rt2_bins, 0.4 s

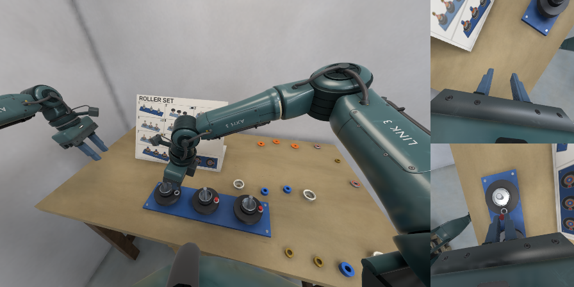R 412 63 110, 8 26 -96, 94 -34 -1, 11. L 563 336 146, -3 -27 -96, -100 9 0, 38. Base. Camera 115 -13 491, 78 -12 -61, -16 -99 0

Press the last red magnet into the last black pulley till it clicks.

0 129 131 110 128 128 125 255 128 128 128 128 128 128 168 128 128 128
